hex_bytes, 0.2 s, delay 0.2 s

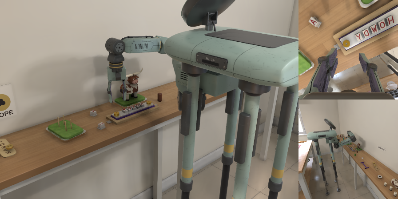R -154 568 1347, 0 100 0, 98 0 20, 53. Base. Camera 1554, 0 40 92, 100 0 0

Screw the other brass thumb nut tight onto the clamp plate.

74586C76F7F67FD8001CB800800800
